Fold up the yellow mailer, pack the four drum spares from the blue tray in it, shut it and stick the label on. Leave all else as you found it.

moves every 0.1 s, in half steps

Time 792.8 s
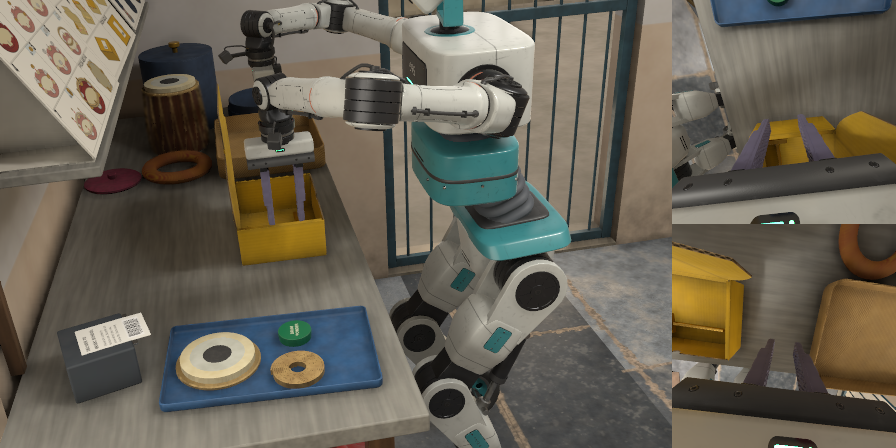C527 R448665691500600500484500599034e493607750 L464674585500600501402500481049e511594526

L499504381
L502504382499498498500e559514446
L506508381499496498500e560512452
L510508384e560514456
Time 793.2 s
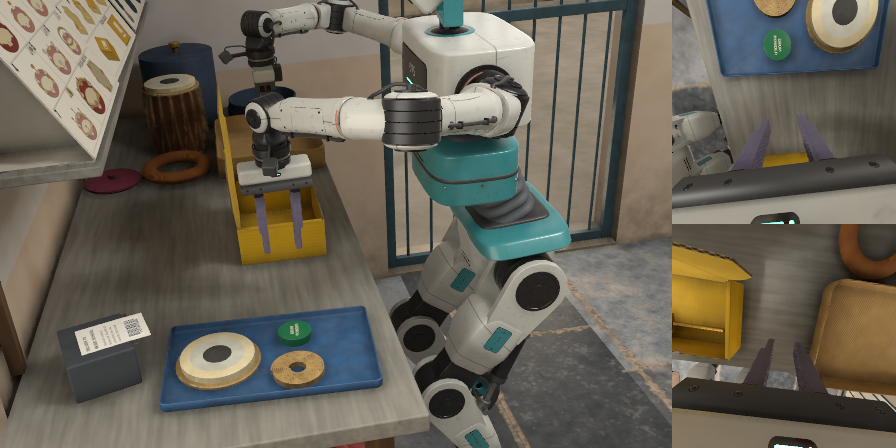C527 R448665691501600500484500599034e493607750 L465675559500600501402501480049e524598513

L513508385498498501500e561516461
L515510385498498501500
L517512384497496499500
L518512386
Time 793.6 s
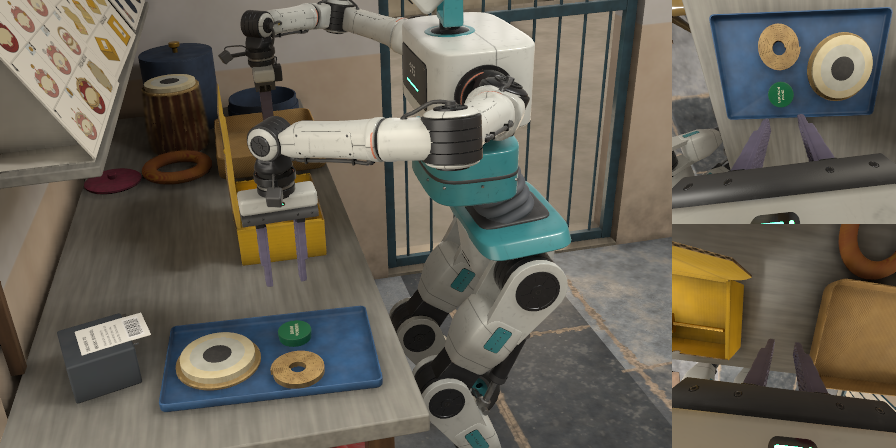C527 R448664691500600500484500599034e493607750 L468677536500600501402500478049e538602505

L518512386
L518512386498498501500
L518512386500496500500e531512489
L514508411e522504494
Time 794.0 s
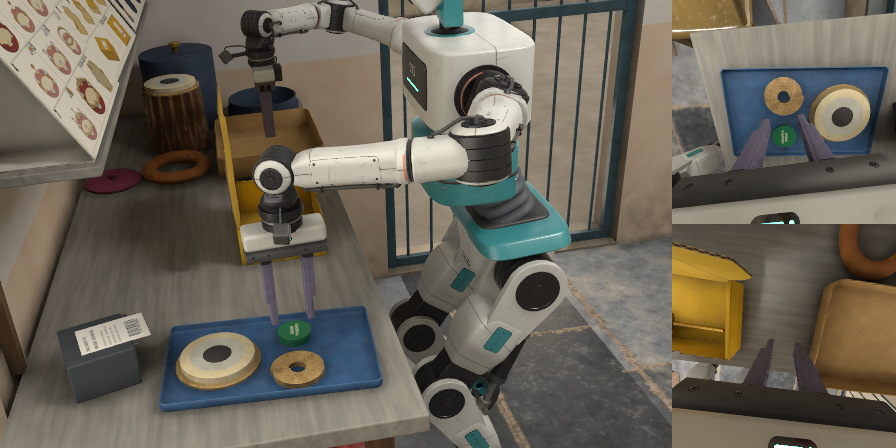C527 R448664691500600500484500599034e493607750 L472680507500600502403500476049e547606501

L507504459
hold
hold
hold
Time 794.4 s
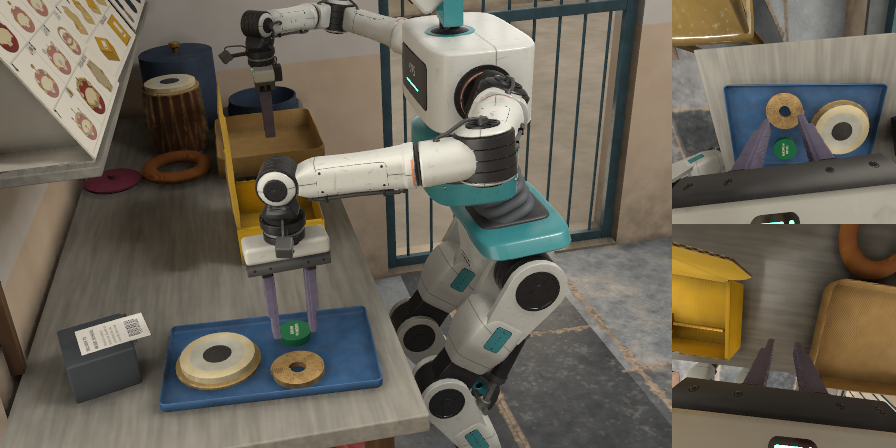C527 R448664691500600500484500599034e493607750 L473680502500600501403500476049e548607501

hold
L498514501498498501540
L498528501498494501540
L500534500500494500540
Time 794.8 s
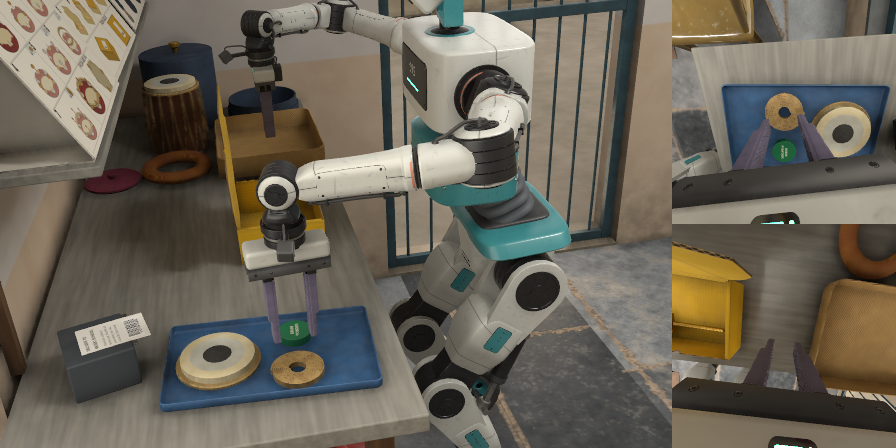C527 R448664691500600501484500599034e493607750 L473684502500600500403500474049e548607501

L500532500500494500540
L500532500500494500540
L501532502500494500540
L498532501500494500520
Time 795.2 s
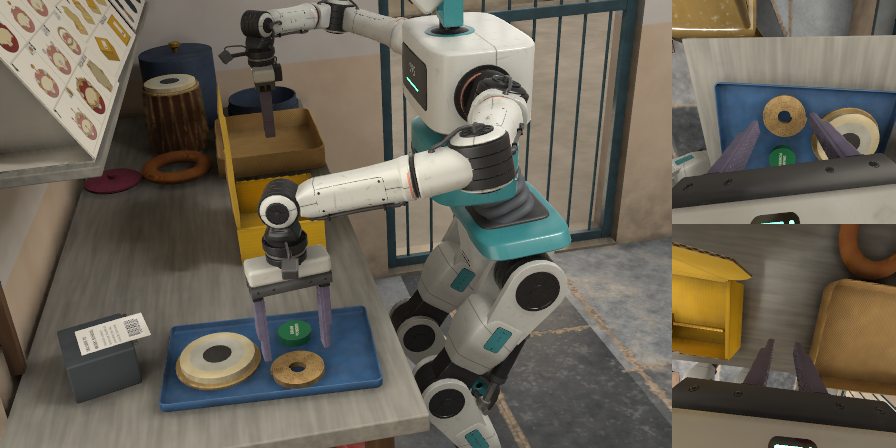C527 R448664691500600501484500599034e493607750 L473691502500600500405500469089e547609501

L498532501500496500500
L500538500
L500542500
L500526500
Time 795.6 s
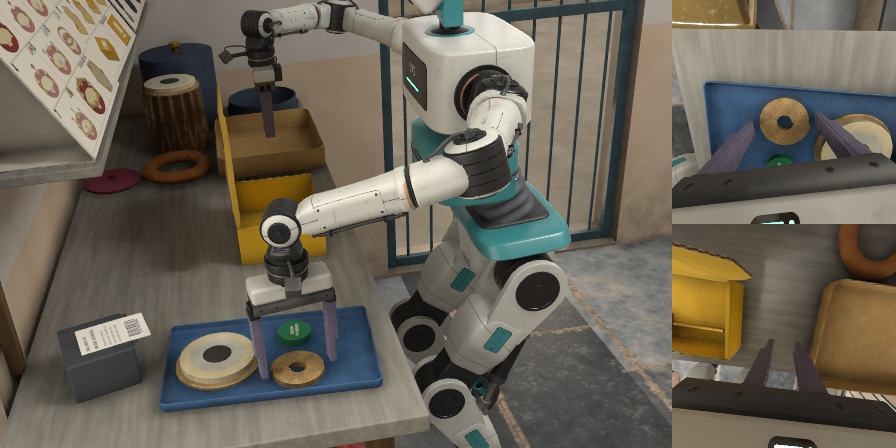C527 R448664691500600501484500599034e493607750 L473699502500600500405500468107e545611501

L500508500
hold
L500500500
L500500500500500500460
L500500500500500500460
L500500500500500500460
hold
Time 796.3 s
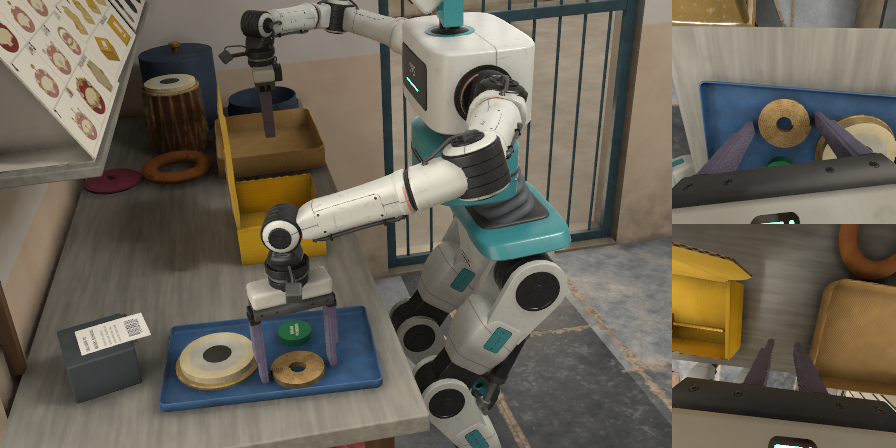C527 R448664691500600501484500599034e493607750 L473700502500600500405500468107e545612501

hold
L500500500500500500460
L500494500500500500490
L499464503500500500490
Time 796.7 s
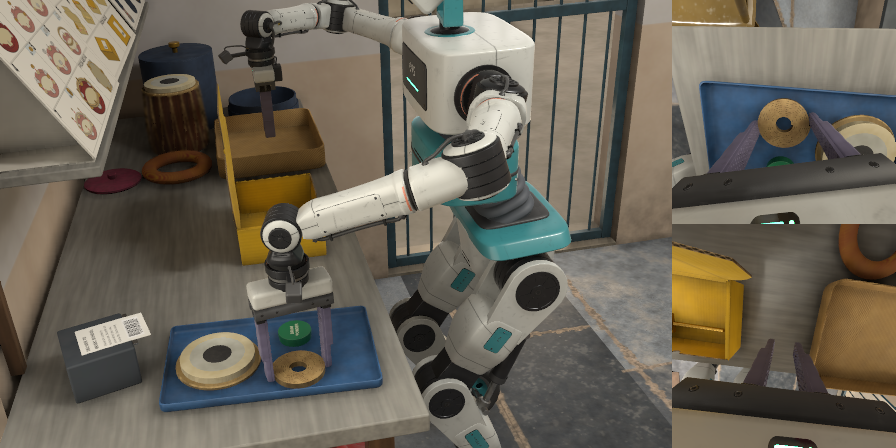C527 R448664691500600501484500599034e493607750 L473700502500600500405500468088e545612501

L496432514500502500490
L493432548500514500500e499474503
L490450584500530500500
L485464607500538500500
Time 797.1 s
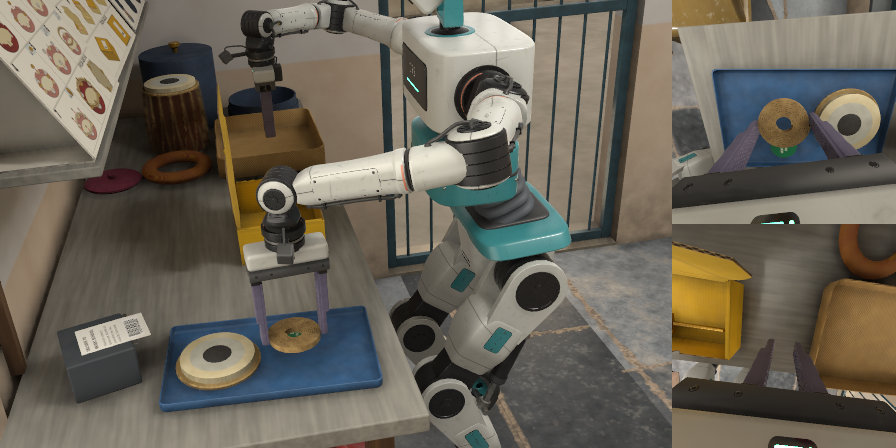C527 R448665691501600501484500599034e493607750 L471687512500600500402500479088e545607502

L483470620502540499500
L485470624501540497500
L485470624502540499500e444472527
L482472623503540501500e439470535
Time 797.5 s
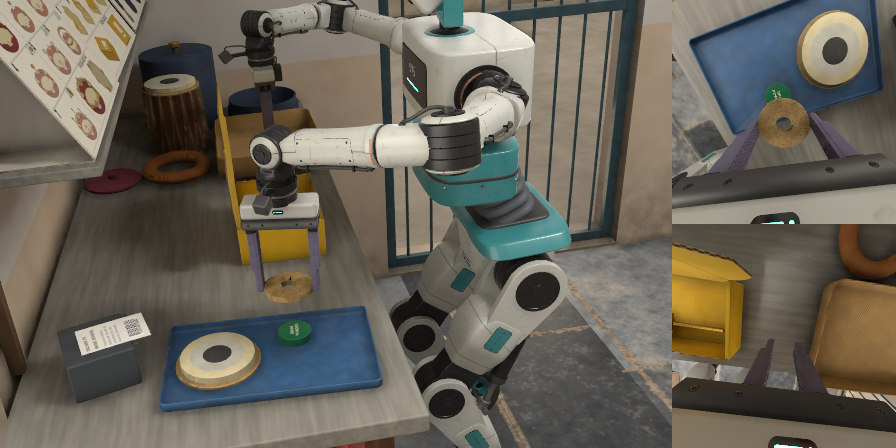C527 R448664691500600501484499599034e493607750 L468681536500600500400500506088e534602506

L480476622502542499500e435476539
L480478622500544500500e427478550
L478482623500544500500e429480557
L475488622503546501500e428488564
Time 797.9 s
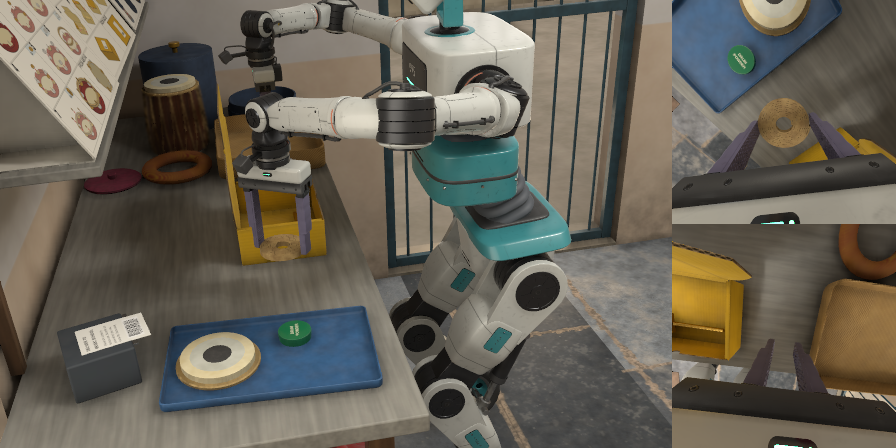C527 R448665691500600501484499599034e493607750 L464675567501600499409501542088e518597518

L472494621503548501500e429492570
L471496622501548502500e432496578
L472496624501548502500e433500589
L471498622502548499500e440504594
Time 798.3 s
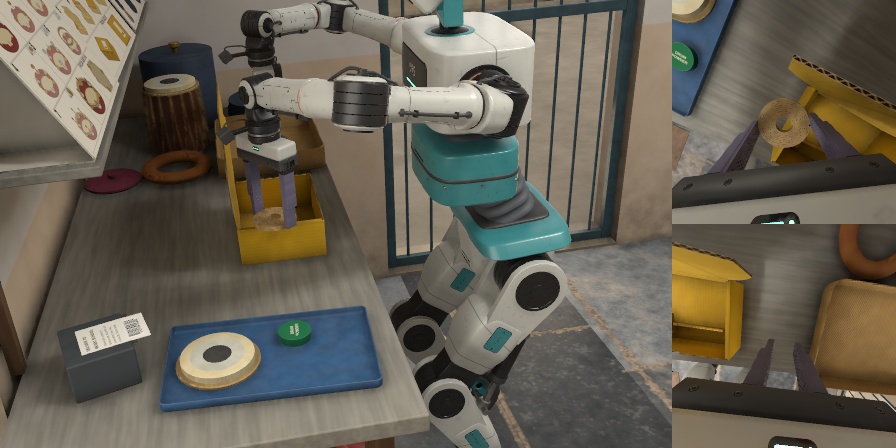C527 R448664691500600501484499599034e493607750 L458674595501600499431501573088e503596536

L468496622503548501500
L469496623501548502500
L470498621501548502500
L472506613501548502500
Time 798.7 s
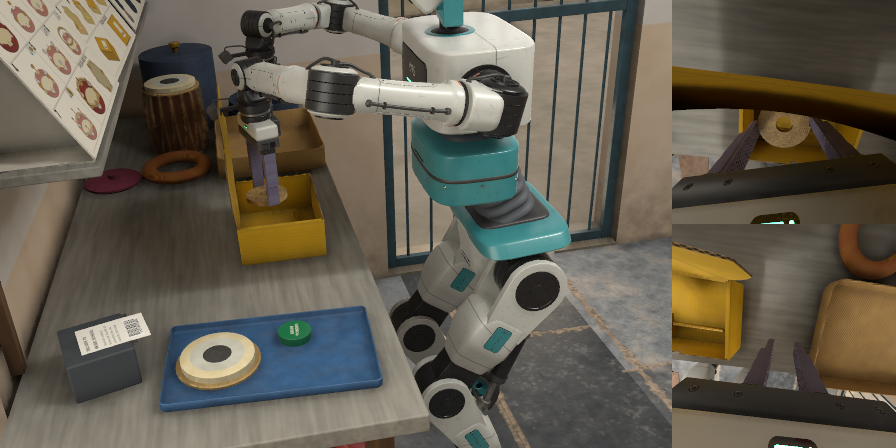C527 R448664691500600501484499599034e493607750 L451674622502600500463501593088e492599561

L476518599501546502500
L482548565501528502500
L489578534
L494598510502500503500
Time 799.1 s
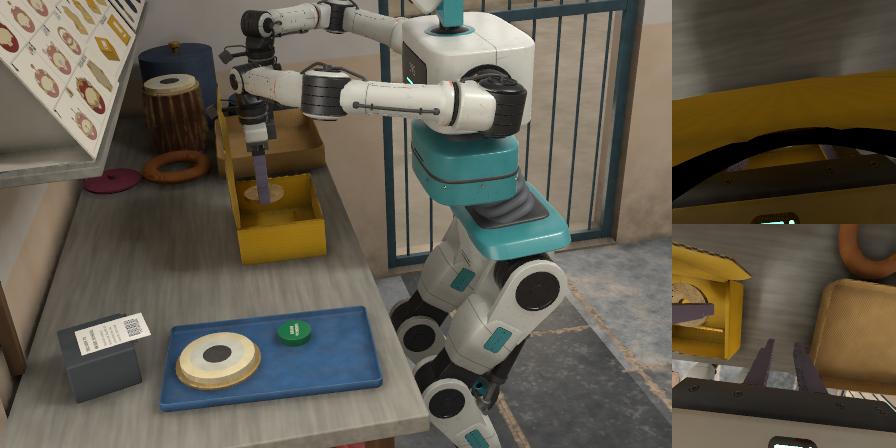C527 R448664691500600501484499599034e493607750 L448684638502600499484501599088e489607577

L496600500
L498572497
L499538498
L499516498
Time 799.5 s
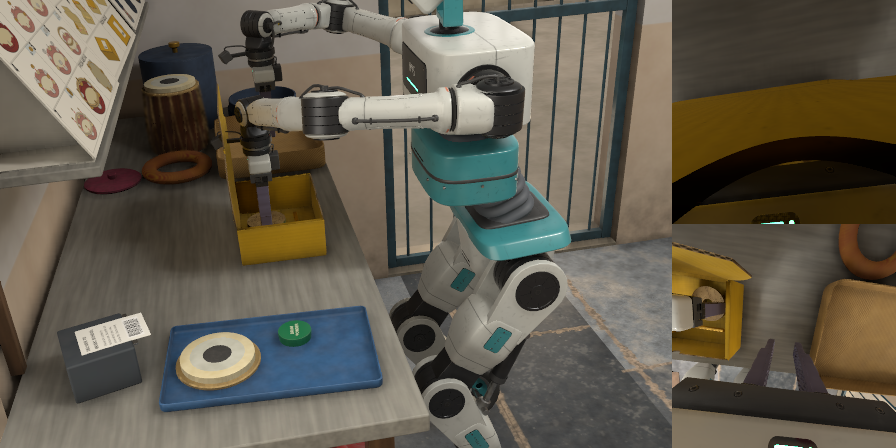C527 R448664691500600501484500599034e493607750 L447700638500600500484500599088e489616578

hold
hold
hold
L500498500500500500514
L500498500500500500512
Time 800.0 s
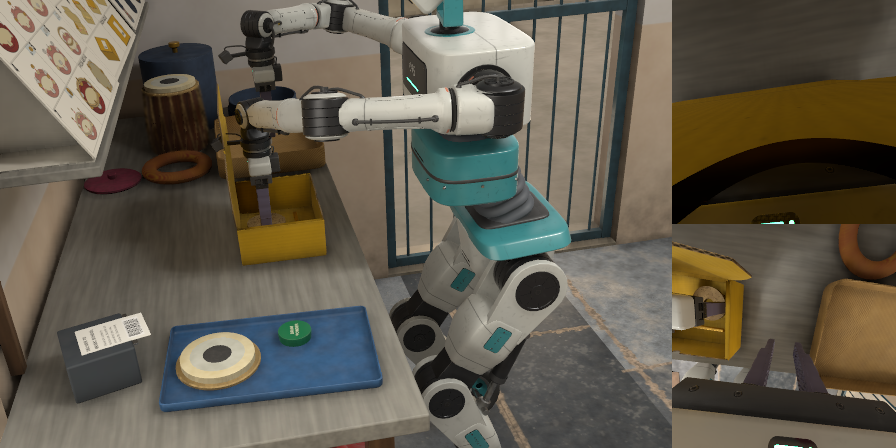C527 R448664691500600501484500599034e493607750 L447700638500600500484500599091e489616578

hold
hold
hold
L500498500
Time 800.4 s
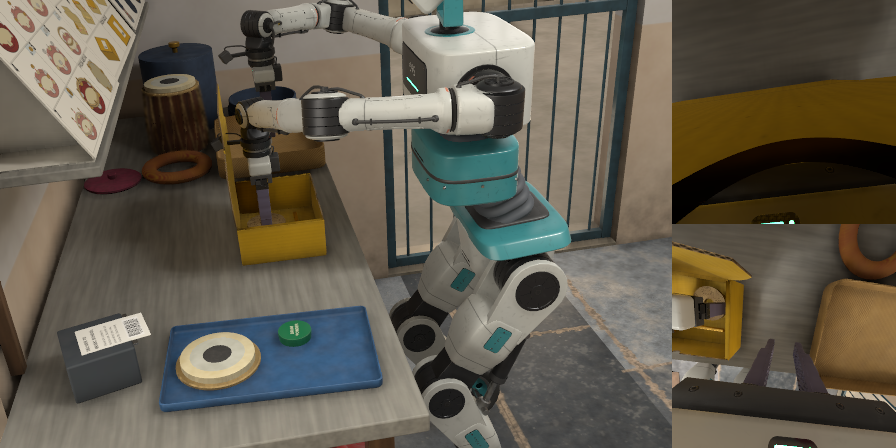C527 R448664691500600501484500599034e493607750 L447700638500600500484500599100e489616578

L500496500
L500492500
L500466500
L500422500e502448496
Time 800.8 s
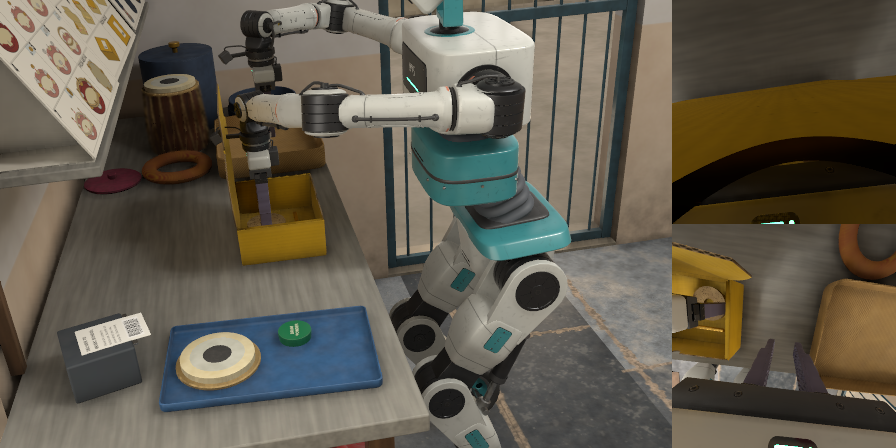C527 R448665691501600501484500599034e493607750 L447694638500600500484500599100e489614577

L502398495e503438494
L505398485
L511424462499494498500
L518458430499486498500
